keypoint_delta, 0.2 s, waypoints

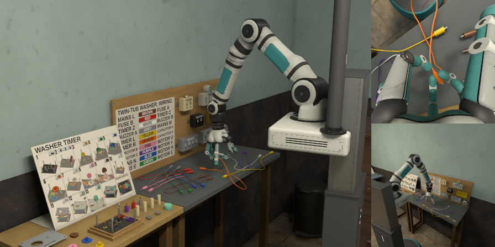R 162 655 2096, 7 100 -4, -86 8 50, 19, tips 0 -17 133, 111 -36 131, 11 14 133, -11 14 133, -113 -36 129. Base. Camera 721, 0 22 97, 100 0 0

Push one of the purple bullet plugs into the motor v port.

R480527509494501502502499499t500500500i501500499m476498486r523496486l500500500 B500500500
